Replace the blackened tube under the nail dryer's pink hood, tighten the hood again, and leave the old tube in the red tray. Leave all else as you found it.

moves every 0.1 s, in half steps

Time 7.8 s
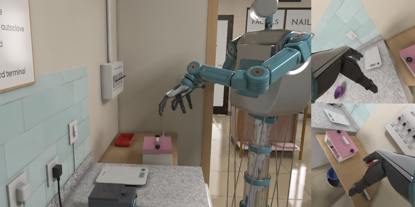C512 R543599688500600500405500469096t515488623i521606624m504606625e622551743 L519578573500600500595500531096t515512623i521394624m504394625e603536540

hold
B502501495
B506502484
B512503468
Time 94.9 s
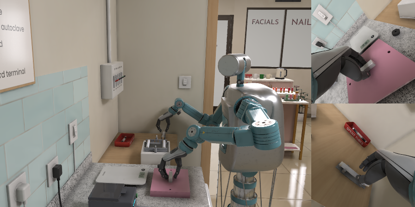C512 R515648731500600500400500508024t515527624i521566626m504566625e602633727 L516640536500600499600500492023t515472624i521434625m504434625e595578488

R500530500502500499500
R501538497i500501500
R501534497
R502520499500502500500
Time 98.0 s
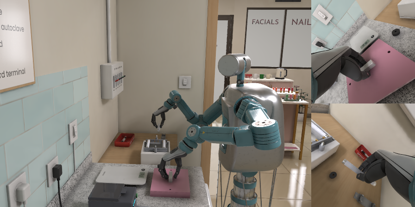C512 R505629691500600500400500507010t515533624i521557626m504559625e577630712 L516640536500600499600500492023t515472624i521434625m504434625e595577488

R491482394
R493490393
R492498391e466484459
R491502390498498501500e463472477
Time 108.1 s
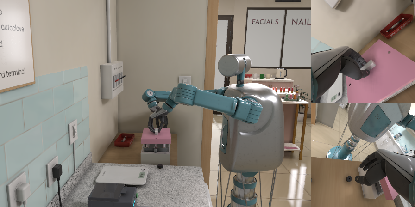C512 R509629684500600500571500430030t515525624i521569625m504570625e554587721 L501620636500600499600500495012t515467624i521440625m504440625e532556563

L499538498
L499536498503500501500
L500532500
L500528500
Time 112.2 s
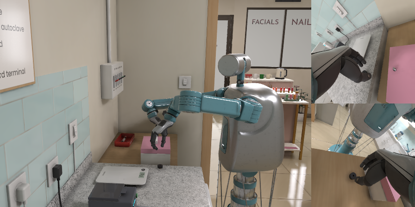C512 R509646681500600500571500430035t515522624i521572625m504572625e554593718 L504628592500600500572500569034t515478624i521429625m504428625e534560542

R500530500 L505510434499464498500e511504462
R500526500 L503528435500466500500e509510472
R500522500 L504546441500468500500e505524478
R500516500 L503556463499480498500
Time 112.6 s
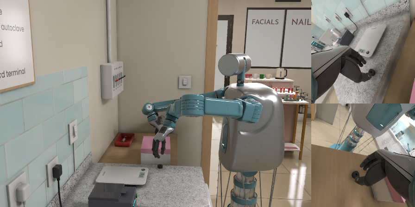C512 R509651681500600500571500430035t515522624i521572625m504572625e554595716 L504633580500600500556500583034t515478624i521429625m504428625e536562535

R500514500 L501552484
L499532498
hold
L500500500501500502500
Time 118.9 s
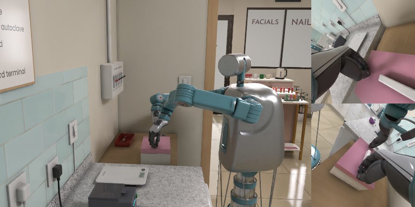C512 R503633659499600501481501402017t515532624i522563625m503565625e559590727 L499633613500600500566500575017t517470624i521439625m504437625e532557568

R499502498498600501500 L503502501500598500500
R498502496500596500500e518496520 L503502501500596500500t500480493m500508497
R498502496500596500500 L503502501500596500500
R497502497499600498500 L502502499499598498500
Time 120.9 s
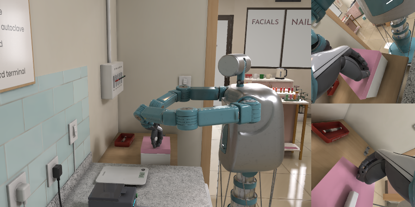C512 R500633658501600500521500598016t515531624i522562624m503564625e543574685 L500633612500600501434500425017t516469623i521439625m504436625e532579548

R499502503500594500500e502490437 L497502499498594501500
R499502503498576501500e503496454 L497502499498576501500
R498502501499546503500 L498502501498548501500
hold
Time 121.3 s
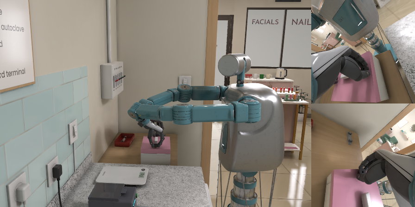C512 R500633659500600500569500573016t514532624i522562624m503564626e543573675 L500633612501600501405501470017t516470624i521439625m504437625e530578566

R497502499500502500500 L500502500
hold
Rt505522492i498488496m501490495
hold
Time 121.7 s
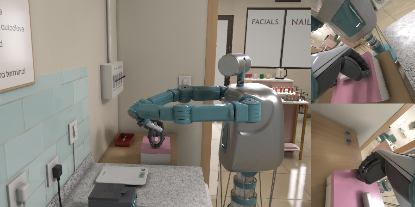C512 R500633659500600500570500571016t514532624i522562625m503565625e543573675 L500633612501600501404501472017t516470624i521439625m504437625e530578567

Rt503513496i499493498m501494498 Lt500487496i499507498m500505498
R500500500500494500500t500502499i501498499m500499500 L501500502499496503500t500498500i500501500m500501500
R502500499500490500500t499499500i501500500m500501501 L499500503499492503500t500501500i500499500m500499500
R504500498500486500500t499499500i501501500m500501500 L498500501498488501500t500501500i500498500m500498500
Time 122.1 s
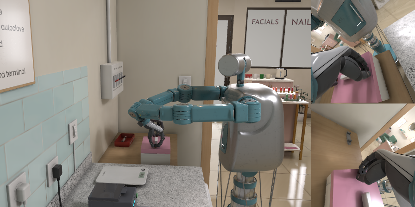C512 R501633659500600500568499574019t515530624i522564625m503565626e543573675 L500633612500600501405500469019t516472624i521438625m504436625e530578566

R504500498498476501500t499499500i500501500m500502500 L498500501498478501500t500501500i500498500m500498500
R502500499498456501500t499498500i500502500m500503500e497498532 L499500503500456500500t500502500i500498500m500497500e500494447
R501498497500432500500t499494500i499506500m500506500 L500500500500432500500t500506500i500493500m500494500
R501500497500410500500t499493500i499506500 L502500499500408500500t499506500i500492500
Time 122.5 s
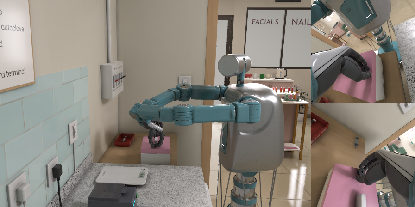C512 R501633658500600500543500590026t515527624i522567625m503569626e543571681 L500633612500600500418500443026t516475624i521434625m504432625e530578556

R499498498500394500500t500495500m500503500 L502498499501394502500t499503500e521492383
R501500497500388500500 L502498499501386502500i500498500
R504500498500390500500t501500500 L501498502500390500500e534470405
R504500498500402500500 L502500504502402499500e527454435
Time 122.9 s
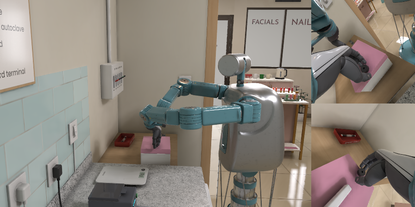C512 R501633658500600500467500595034t515522624i521571625m503572626e544564694 L500633612500600499481499402034t515478624i521429625m504429625e536574534

R502500499500414500500 L499500503503412501500
R502500499500422500500 L500500500501420502500
R502500499499430498500e519484555 L501498502502428499500e512436497
R503500501499434498500 L502498504502432499500e505454506
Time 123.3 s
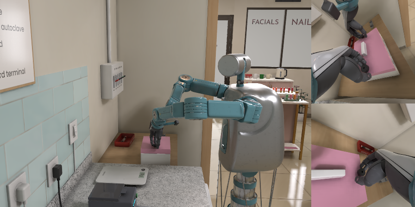C512 R501633658500600501421500561034t515522624i521571625m503572626e548560706 L500633613499600499538499407034t515478624i521429625m504429625e539562529

R502500499498434501500 L501500502502434499500e501484506
R502502499498430501500 L500502500500428500500
R500500500500424500500e531498563 L496500502500420500500
R501498502500418500500 L495498504501414502500
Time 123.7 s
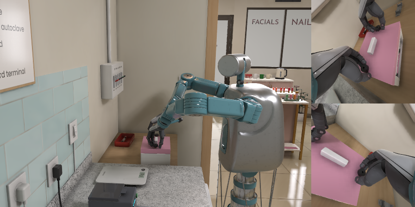C512 R502633657500600501401500515034t515522624i521571625m503572626e553559718 L501633613500600499578499437034t515478624i521429625m504429625e538560531

R503500503500408500500e538494559 L497498503501406502500
R503502503499402498500 L496498502501402502500
R501500502500412500500 L497498503501412502500
R499502503498428501500 L498504501500426500500
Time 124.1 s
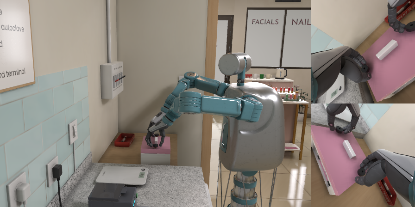C512 R503633658500600501412501452034t515522624i521571625m503572626e559558727 L500632613500600500600500498034t515478624i521429625m504429625e534561543

R498500501498436501500 L497502499499434498500e487500557
R498498501500436500500 L499500498500436500500
R498498501500434500500e500558515 L500498500500434500500
R500498500500432500500e497584512 L498500501500434500500
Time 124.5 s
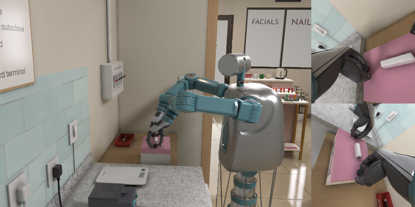C512 R502632658500600501443500418034t515522624i521571625m503572626e560563730 L500632613500600500590500543034t515478624i521429625m504429625e531563555

R502502504500428500500e490590498 L498502501500430500500
R500502504500412500500e479580474 L497500499500414500500
R501502502500396500500 L498500496499398498500e499522571
R500502500500386500500 L499502498499390498500e505506579
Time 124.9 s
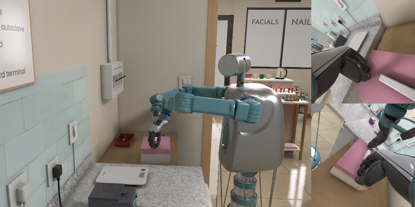C512 R502633659500600500499500400034t515522624i521571625m503572626e556579725 L499633613501600500549499587034t515478624i521429625m504429625e530567568

R498498501499388503500 L499502498498390501500e511496576
R500500500500402500500 L499498498499404503500
R500500500501424502500 L499498498501426502500
R499500498503456501500 L499500498500458500500
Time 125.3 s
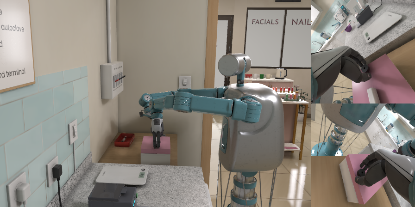C512 R502633659501600499559498419034t515522624i521571625m503572626e547581706 L499633613500600500488500599034t515478624i521429625m504429625e532568580

R498498501503482501500 L499500498500484500500
L501500502
hold
hold
hold
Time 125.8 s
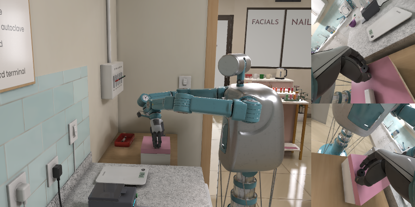C512 R502632659500600499569499428034t515522624i521571625m503572626e546580703 L499633613500600500476500597034t515478624i521429625m504429625e532569580

Rt500502500i500498500m501496499 Lt500498500i500502500m500502500
Rt500507500i500493500m501491499 Lt500492500i500508500m500508500
Rt500503500i500497500m500497500 Lt500497500i500504500m500502500
Rt500506499i499497499m500499499 Lt500493499i500503499m500502499
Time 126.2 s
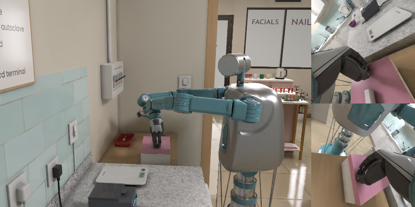C512 R502632659500600500569500428025t515527624i521567625m504566625e546580703 L499633613500600500476500597024t515473624i521434625m504433625e532569580

Rt500500501i500499500m500499500 Lt500499500i500501500m500502500
Rt500503500i500497500m500496500 Lt500497500i500503500m500504500
Rt500497501 Lt500502501
Ri500496500m500496500 Lt500502500i500504500m500505500
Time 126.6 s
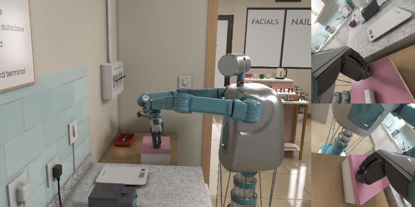C512 R502632659500600500569500428022t515527625i521564625m504564625e546580703 L499633613500600500476500597022t515473625i521436625m504436625e532569580

Rt500498500m500501500 Lt501493498i500503499m500501499
Rt500504499i499500500m500499500 Lt501483495i499508497m500504498
Rt501514497i499495499m500497499 Lt502476492i499513495m500506497
Rt502521494i499490497m500493498 Lt502478493m500507497
